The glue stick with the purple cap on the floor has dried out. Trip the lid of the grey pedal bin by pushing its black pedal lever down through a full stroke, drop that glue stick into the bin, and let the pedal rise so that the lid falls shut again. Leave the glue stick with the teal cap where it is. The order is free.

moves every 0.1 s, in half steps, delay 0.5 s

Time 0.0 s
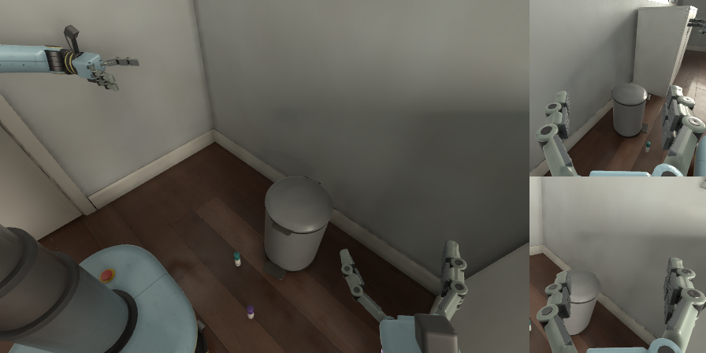C547 R545580294516508598593466487104e478532206 L398584437598508482482504402104e308548383

hold
R500502500 L500502500
R500508500e500506500 L500508500e500508500
R500516500e502514499 L500516500e498516501
R500524500e503520498 L499524498e497524502
R500530500e503526498 L499530498e497528502
R499538498e504532500 L500538500e498536501
R499546498e503540501 L500546500e499542503
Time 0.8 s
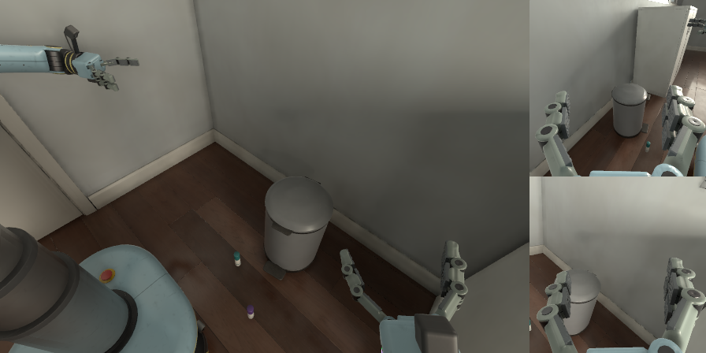C547 R545581294516508598593466487104e478533207 L398585437598508482482504402104e308549383

R500552500e502546503 L500552500e502546503
R500558500e500552507 L500558500e505548501
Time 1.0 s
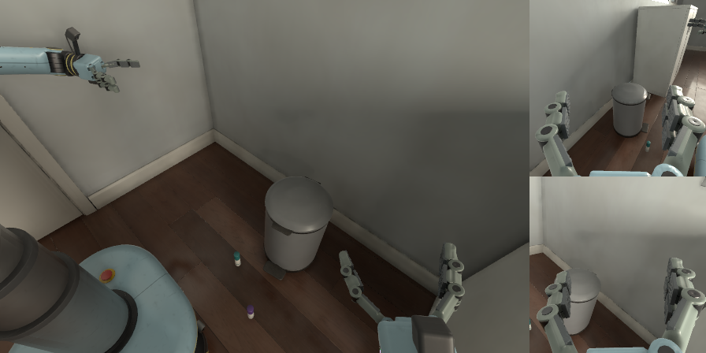C547 R545583294516508598593466487104e478535207 L398587437598508482482504402104e308551383

R500552500e502546503 L500552500498500501500e501544502
R499548498498500501500e504540500 L499548498e498542504
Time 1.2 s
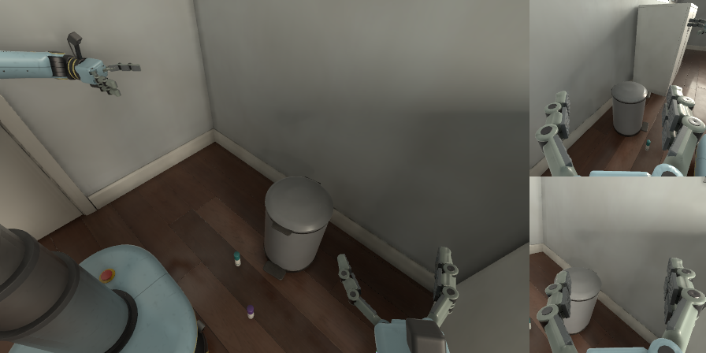C547 R545586294516508598593466487104e478538207 L398591437598508482482504402104e308555383

R500542500e506536499 L497542499e497540502
R500542500e504534500 L498540501e497538502
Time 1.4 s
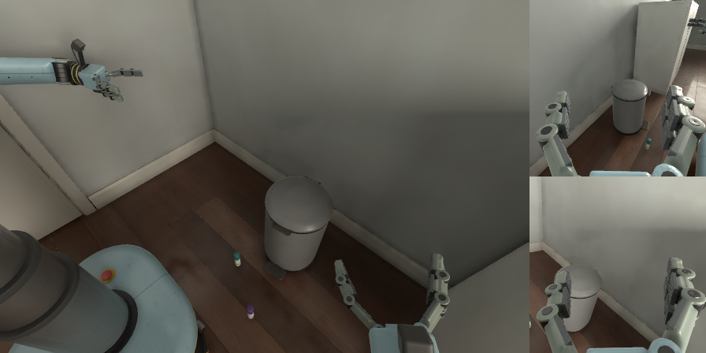C547 R545592294516508598593466487104e479543207 L398596437598508482482504402104e308560383

R500542500e505536501 L500542500e498538504
R499542498e506534499 L500542500e498538504
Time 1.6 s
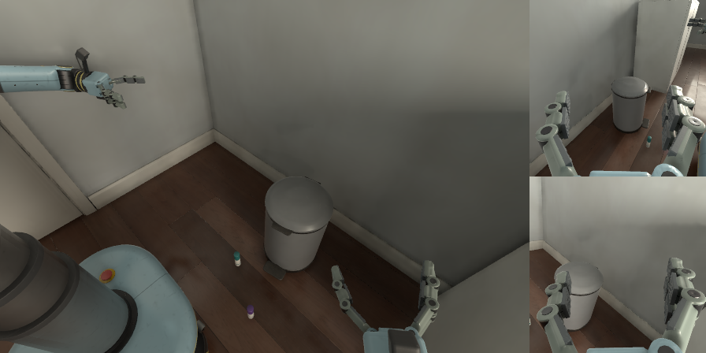C547 R545598294516508598593466487104e479549208 L398602437598508482482504402104e309565383

R499542498e505536501 L500544500e498540504
R500542500e505536501 L500542500e496538505
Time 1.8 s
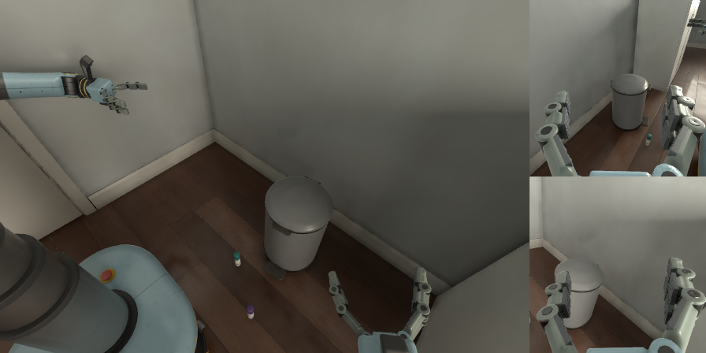C547 R545603294516509598593467488104e479552208 L398607437598508482482503402104e308569384

R498540501e507534500 L500540500e495538503
R500542500e505536501 L500542500e496538505
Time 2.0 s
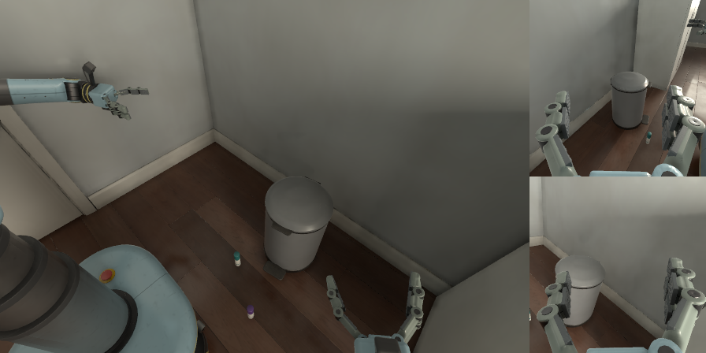C547 R545607294516509598593467488104e480556208 L398611437598508482482503402104e308573384

R499544498e505536501 L499544498e498538504
R500544500e507536500 L499544498e498538504
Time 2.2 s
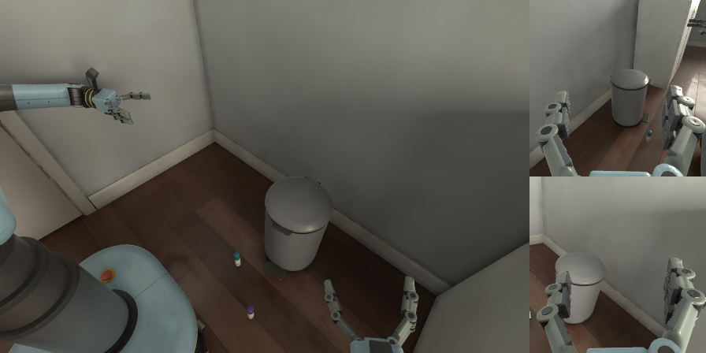C547 R545612294516509598594467488104e480559208 L398616437598508482482503402104e308577384

R500540500e509532500 L498540501e494536506
R500544500e508534502 L498542501e496538505
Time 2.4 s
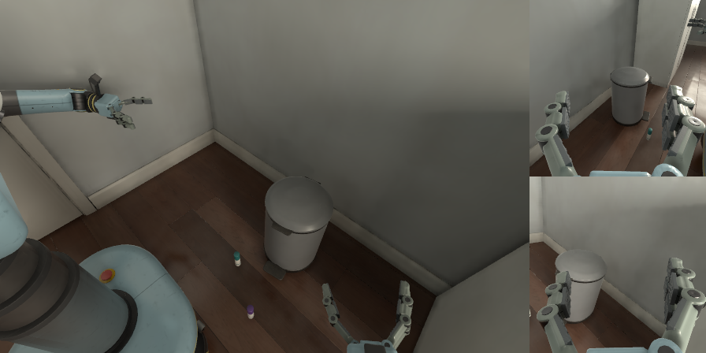C547 R545616294516509598593467488104e481563208 L398620437598508482482503402104e307581385

R499542498e508534502 L500542500e496538505
R500544500e508536502 L500546500e498538504
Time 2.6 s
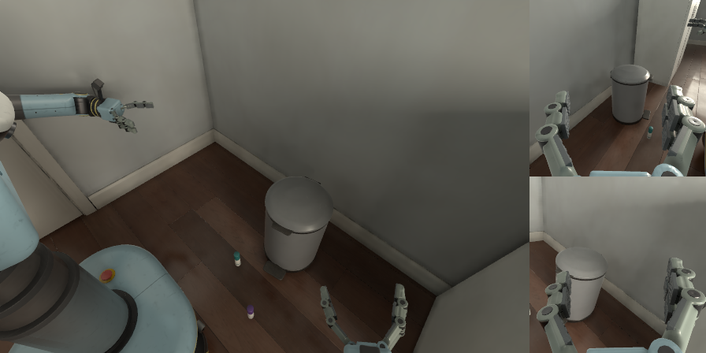C547 R545621294516509598593467488104e482567208 L398625437598508482482504402104e307585385

R500544500e508536502 L500546500e499538505
R500542500e510534501 L500544500e496536505
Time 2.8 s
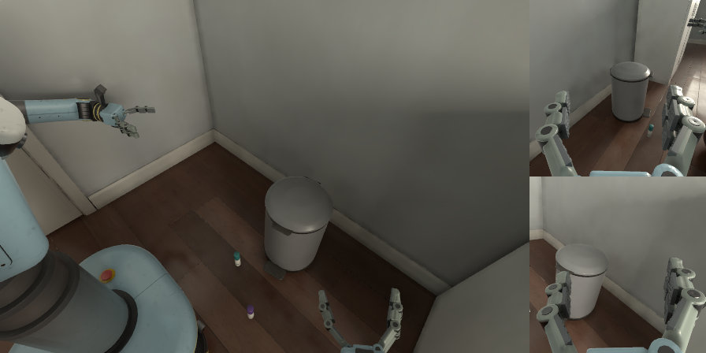C547 R545625294516509598594467488104e483570208 L398629437598508482482503402104e307589386

R499542498e510532501 L500540500e496536505
R499544498e508534502 L499542498e497536506
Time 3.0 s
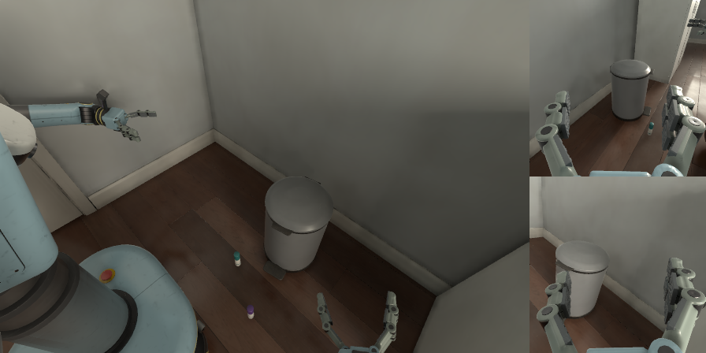C547 R545630294516509598594467488104e483574208 L397634437598508482482503402104e307593386

R500542500e509534504 L500542500e497536506
R501540502e511530503 L500542500e497534506
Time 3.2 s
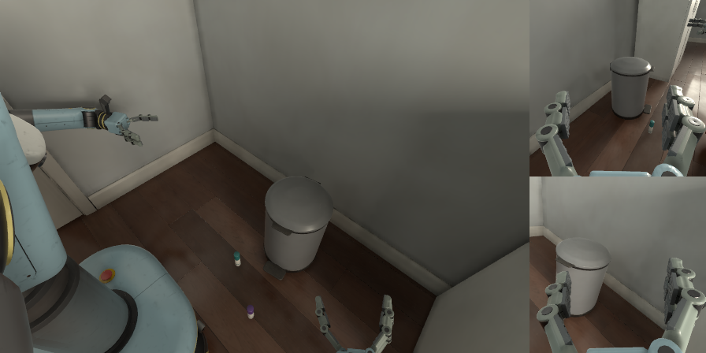C547 R545634294516509598594467488104e484578208 L397639437598508482482504402104e306597387

R500542500e511530503 L500542500e497534506
R500542500e511532503 L500542500e497534506
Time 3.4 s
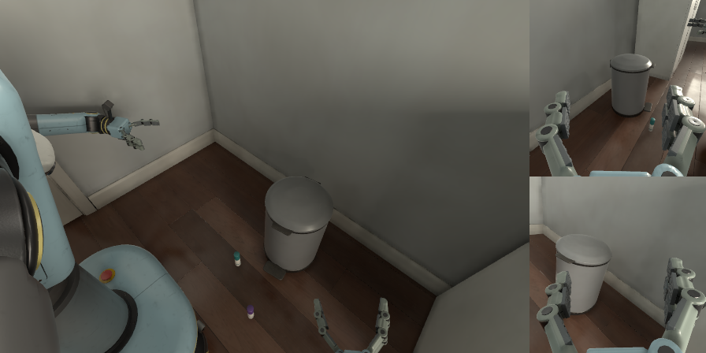C547 R545639293516509598594467488104e485581209 L398643437598508482482504402104e306601387

R500542500e509534504 L500542500e497534506
R500542500e510532506 L500542500e498534508
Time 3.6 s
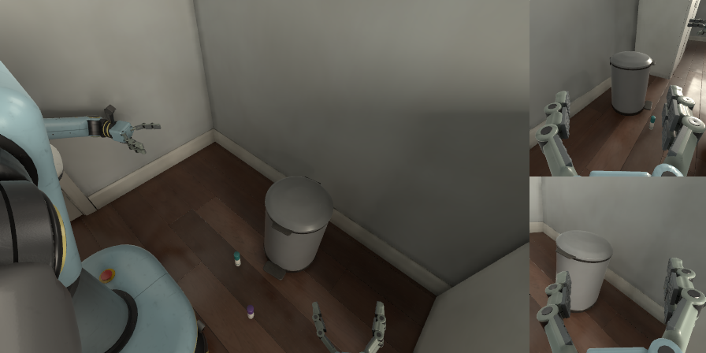C547 R545644293516509598594467488104e486584209 L398647437598508482482503402104e306604388

R500540500e512530505 L500540500e498532508
R500538500e512528505 L500538500e498532508
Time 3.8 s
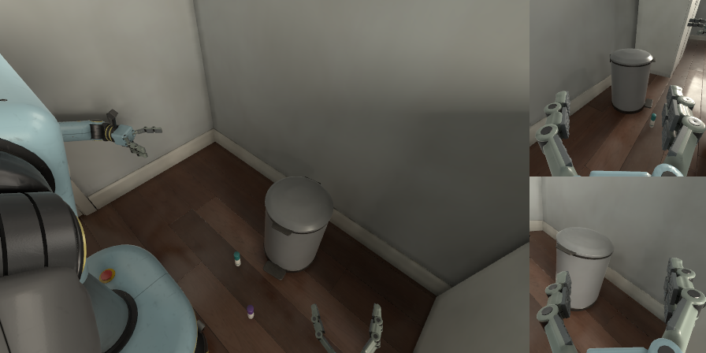C547 R545648294516509598594467488104e488587209 L398652437598508482482504402104e305608389

R500534500e514524504 L500534500e496528509
R500528500502500499500e521516504 L501528502e493522511
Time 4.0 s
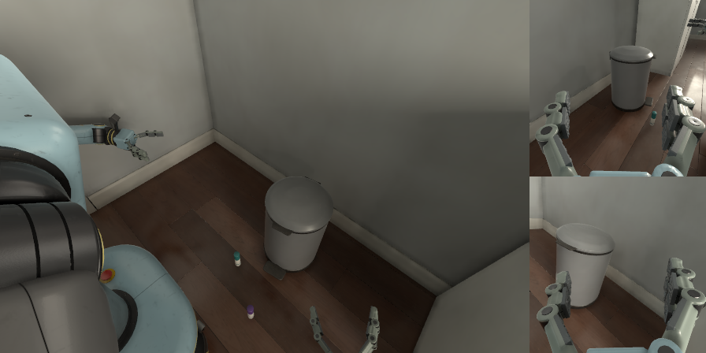C547 R545652294516509598594467488104e489591210 L398656437598508482482503402104e305611390

R500520500e523506503 L501520502502500499500e491514512
R500512500e513504502 L500512500e495510507
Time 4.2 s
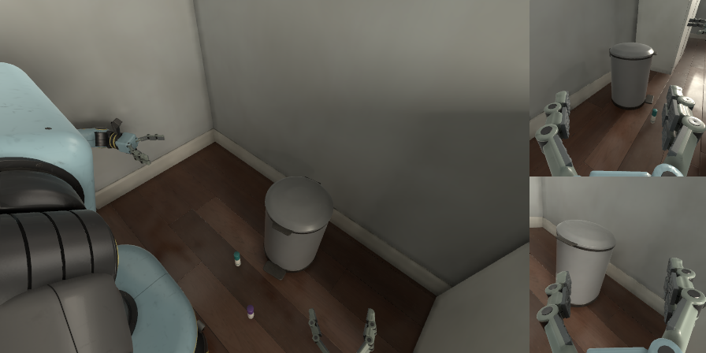C547 R545657294516509598593467488104e490594210 L398661437598508482482503402104e305615390

R501502502 L500502500
hold
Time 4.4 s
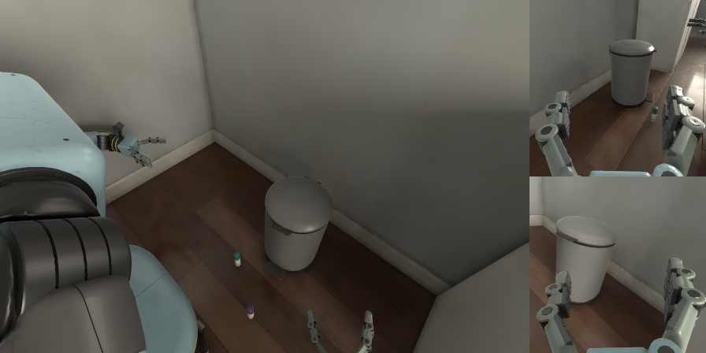C547 R545661294516509598593467488104e491596211 L398665437598508482482504402104e305618391

hold
hold
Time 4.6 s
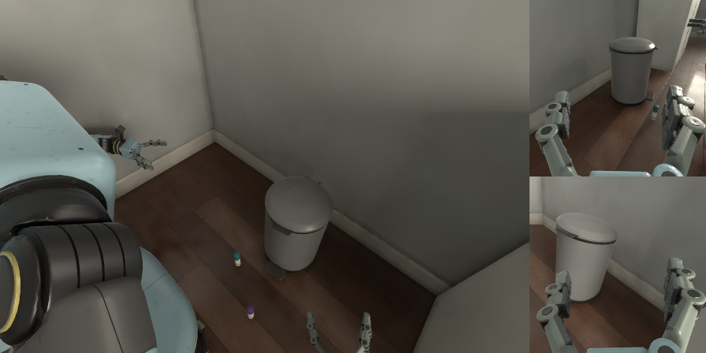C547 R545663294516508598593466488104e494597211 L398667437598508482482504402104e304619393

hold
R486524508491496508471
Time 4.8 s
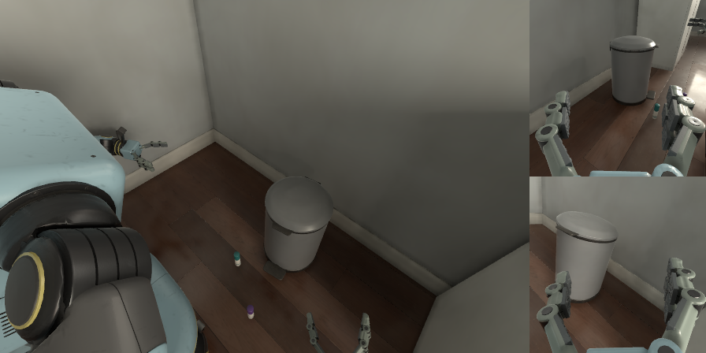C547 R545664294516508598593466488104e495597211 L398668437598508482482505402104e303620393

R471552519482494517500
R459580528473494525500
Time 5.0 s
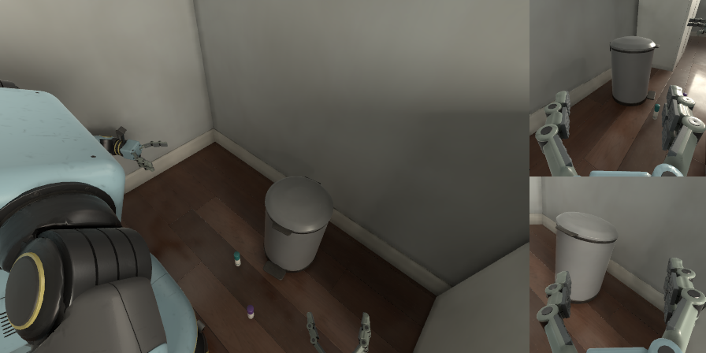C547 R545664294516508598593466488104e494597211 L398668437598508482482505402104e303620393

R449598531465494527500
R439606530463496528500
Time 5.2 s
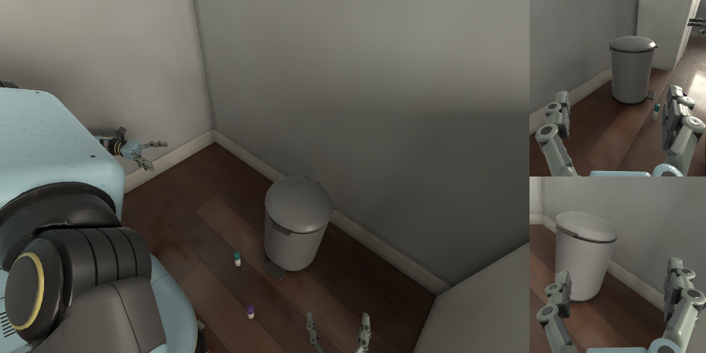C547 R545664294516508598593466488104e494597211 L398668437598508482482504402104e304620393

R432606525464498525500
R428602523465500523500
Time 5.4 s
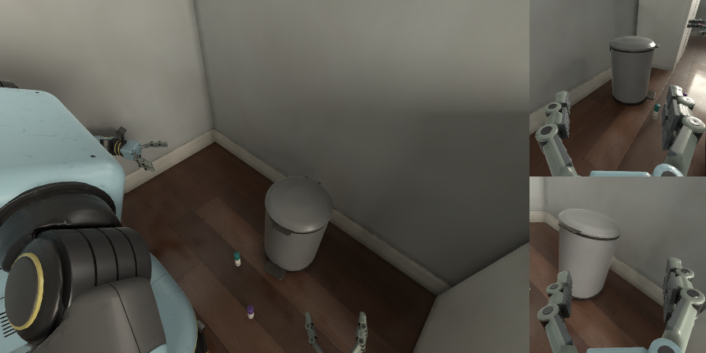C547 R542669296513514598595471492093e493600211 L398668437598508482482504402104e304620393

R428594523467502519500
R432588523469504515500
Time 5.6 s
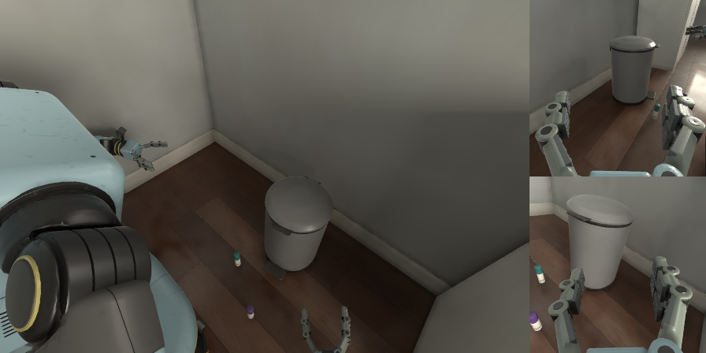C547 R537679299509527596598480496075e489605212 L398668437598508482482504402104e304620393

R437582522470506512500
R439576523471510510500
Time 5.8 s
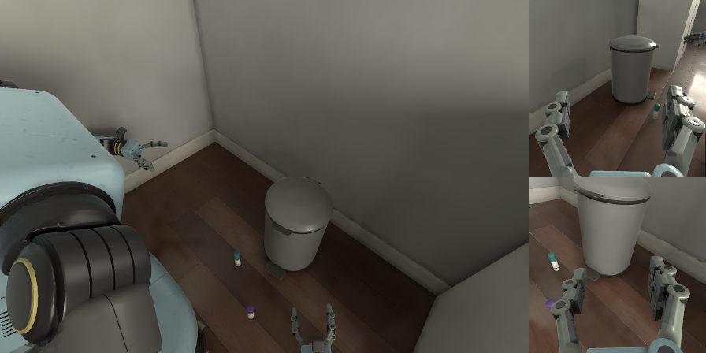C547 R530690302505539592599489499075e483612213 L398668437598508482482504402104e304620393

R443570526473512506500
R442564524473514506500
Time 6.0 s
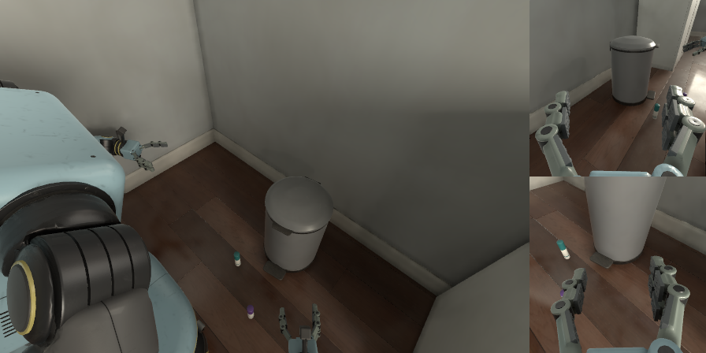C547 R523700304503550587600496499075e477619216 L398668437598508482482504402104e304620393

R443562521473516506500
R437558515471516505500
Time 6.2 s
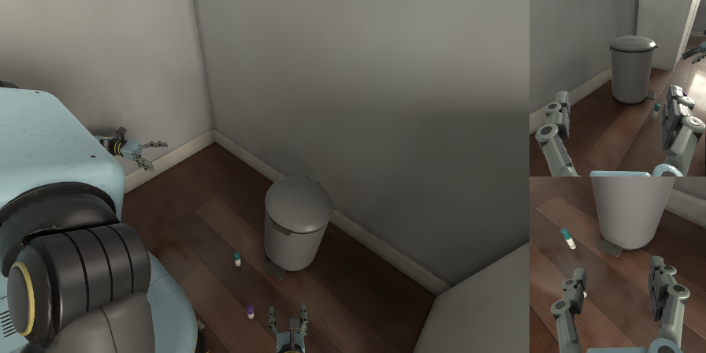C547 R516709307503558581600500497075e470625219 L398668437598508482482504402104e304620393

R432556509471516505500
R433552499469518506500
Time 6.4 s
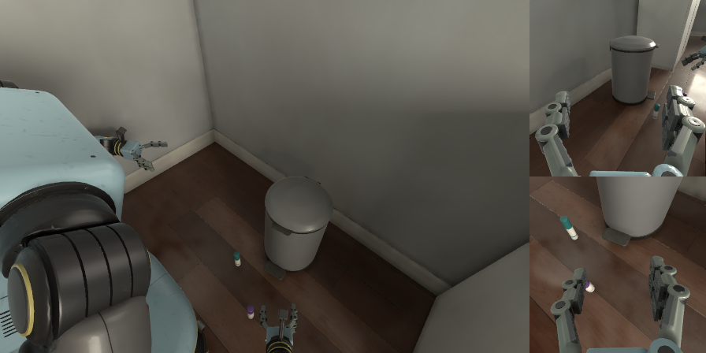C547 R510716310505565576600502492075e463630222 L398668437598508482482504402104e304620393

R440544493471518505500
R456530491476514502500
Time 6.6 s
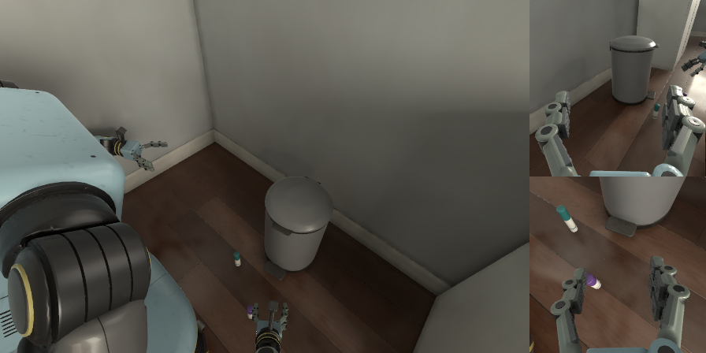C547 R504723312508572569599503486075e455635227 L398668437598508482482504402104e304620393

R470520492482510501500
R485510495488506500500
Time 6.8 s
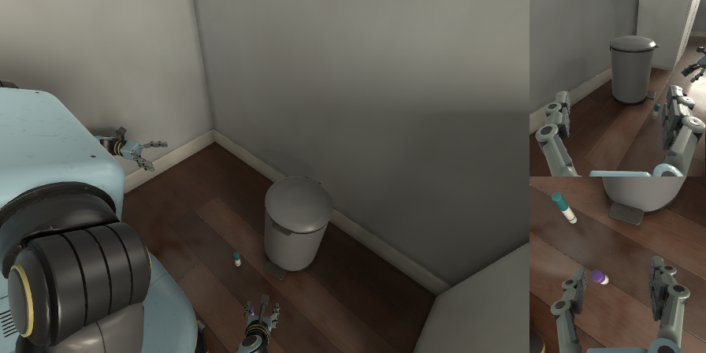C547 R497729313510579561598503480075e447638231 L398668437598508482482504402104e304620393

R495504499
hold
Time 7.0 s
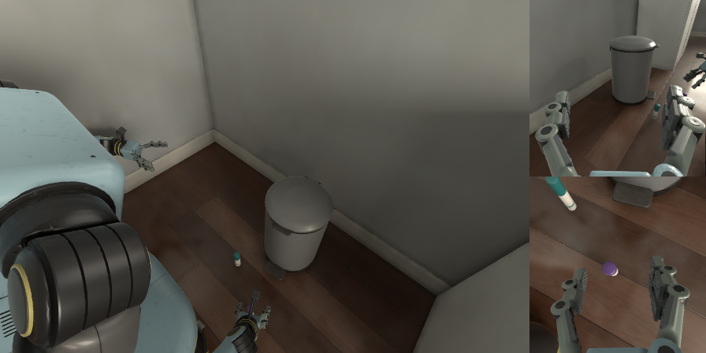C547 R491733313512585551596502473075e439640236 L398668437598508482482504402104e304620393

hold
R505526509
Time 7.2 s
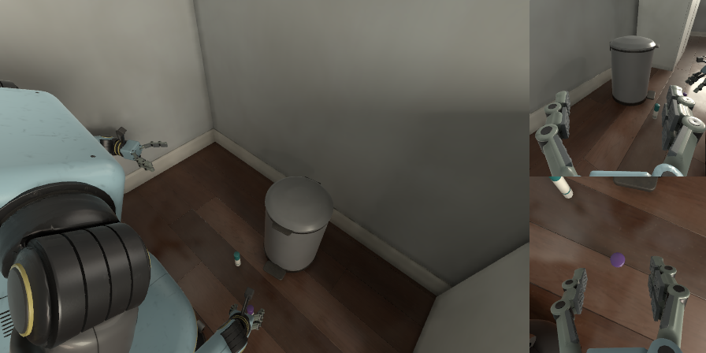C547 R487735312514588545595501469075e435640238 L398668437598508482482504402104e304620393

R510554517
R512566525
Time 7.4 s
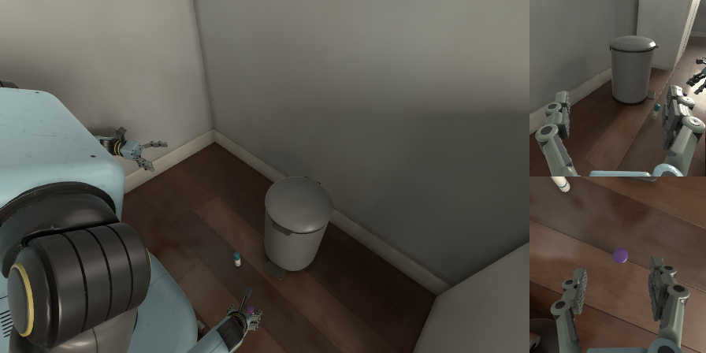C547 R486736311515589543595500468075e433641239 L398668437598508482482504402104e304620393

R512560525
R509552525500500500500
